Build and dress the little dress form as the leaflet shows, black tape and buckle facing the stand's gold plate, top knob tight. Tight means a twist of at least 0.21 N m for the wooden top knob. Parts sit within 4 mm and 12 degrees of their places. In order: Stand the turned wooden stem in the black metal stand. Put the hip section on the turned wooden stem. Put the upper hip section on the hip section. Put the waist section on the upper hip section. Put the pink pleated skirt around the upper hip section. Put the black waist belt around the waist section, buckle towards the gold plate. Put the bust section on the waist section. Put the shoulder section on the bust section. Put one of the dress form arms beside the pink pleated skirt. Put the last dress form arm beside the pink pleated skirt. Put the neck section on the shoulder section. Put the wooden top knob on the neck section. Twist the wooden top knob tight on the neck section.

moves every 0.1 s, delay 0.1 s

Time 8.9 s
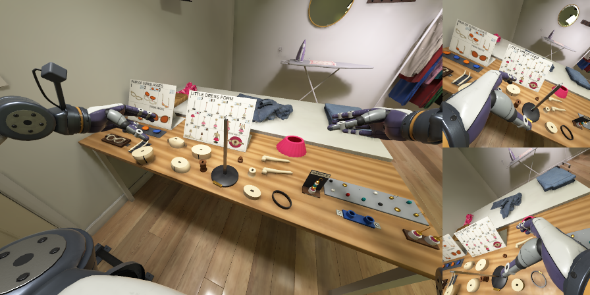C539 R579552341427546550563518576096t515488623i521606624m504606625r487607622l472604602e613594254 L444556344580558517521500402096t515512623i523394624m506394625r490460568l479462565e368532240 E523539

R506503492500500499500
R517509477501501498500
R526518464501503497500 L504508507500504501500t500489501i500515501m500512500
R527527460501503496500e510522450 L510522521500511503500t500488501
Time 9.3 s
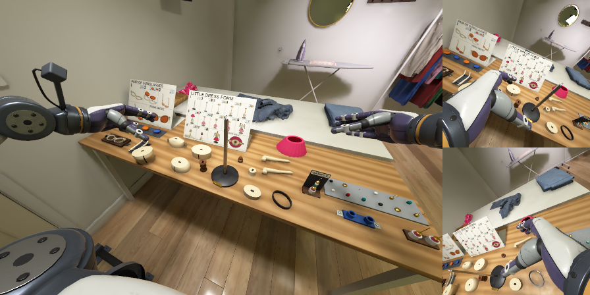C539 R581553338428547551564517575096t515488623i521606624m504606625r487607622l472604602e615596249 L444556344580558517521500402096t515512623i523394624m506394625r490460566l478461560e368532240 E523539

R524532462501503494500e505524447 L516535532499516505500t500487501i501512500m500512500
R522534465501504493500e502523444 L518542536499518507500t500488500i501509500m500512500
R523533464501504493500e499519441 L519541531500519507500t500495500i500505500m500510500
R525532460501504494500e495518439 L519538526501519508500t500496500i500504500m500505500
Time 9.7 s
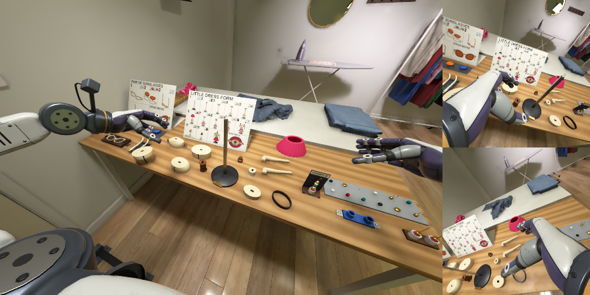C539 R592565322434551555568510572096t515488623i521606624m504606625r487607622l472604602e618605228 L449568353578562501501500400071t515496625i524412625m506410625r490460566l478461560e365540260 E523539

R524532460501504494500e489518440 L517534523502519507500t500496500
R524533462501504494500e482519443 L516533524502519507500t501484499i499508500m500506499r500500498l501500498
R521533466500503495500e476519449 L516532524502519507500t500496500i500503500m500503500r500500499l501500499
R518533470500502496500e472518457 L516532523503519507500t500502500i500499500m501500500
